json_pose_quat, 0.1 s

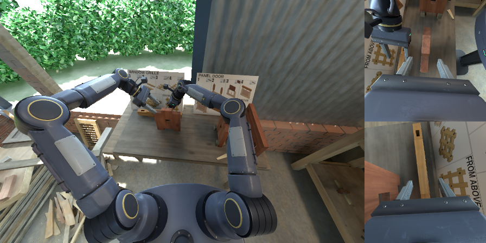R 660 86 120, 12 52 -85, 98 -18 3, 67. L 549 139 232, -7 -64 -77, -99 12 0, 65. Base. Camera 50 -1 719, 62 -1 -78, -2 -100 0
{"right": {"position": [0.660, 0.086, 0.120], "rotation": [0.164, -0.734, -0.620, -0.222], "gripper": 0.067}, "left": {"position": [0.549, 0.139, 0.232], "rotation": [0.254, 0.624, -0.703, 0.227], "gripper": 0.065}, "base": [0.000, 0.000, 0.000]}

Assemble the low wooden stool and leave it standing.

{"right": {"position": [0.657, 0.100, 0.113], "rotation": [0.181, -0.722, -0.636, -0.205]}}
